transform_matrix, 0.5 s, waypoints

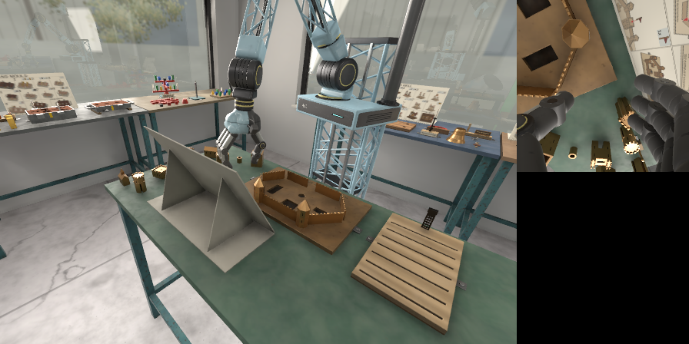R 614 134 141, 5 -2 -100, 98 -17 5, 76, tips 0 -51 176, 30 48 178, 0 49 178, -30 48 178. Base. Camera 948 793 483, -46 -75 -47, -86 51 3
matrix: 0.171 0.984 0.051 0.614 0.985 -0.170 -0.025 0.134 -0.016 0.054 -0.998 0.141; gripper: 0.076; thumb: 0.000 -0.051 0.176; index: 0.030 0.048 0.178; middle: 0.000 0.049 0.178; ring: -0.030 0.048 0.178
base: 0.000 0.000 0.000

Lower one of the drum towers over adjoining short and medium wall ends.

matrix: -0.302 0.953 0.029 0.668 0.953 0.302 0.014 -0.052 0.004 0.032 -0.999 0.118; gripper: 0.077; ring: -0.030 0.049 0.178
